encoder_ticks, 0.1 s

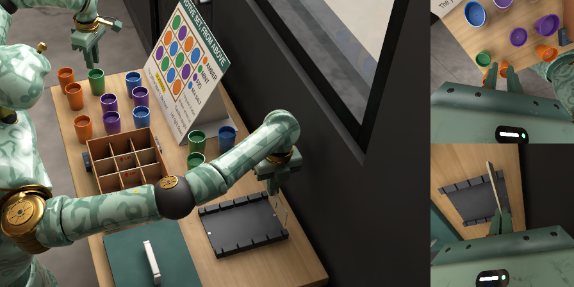R joints 131 29 -104 44 -116 118 -106, 729 -327 113, 0 -1 -100, 99 -17 0, 2. L joints 147 62 -96 117 161 -129 55, 488 284 170, -1 0 -100, -75 -66 1, 20. Torso joints 79. Base. Camera 132 -1102 1258, 34 61 -71, 88 -47 2
3534,2376,863,2548,725,3395,837,2,3721,2752,952,3378,3879,578,2675,20,79,0,0,2048

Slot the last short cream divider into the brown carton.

3578,2406,877,2640,704,3446,944,0,3721,2752,952,3378,3879,578,2676,20,79,0,0,2048
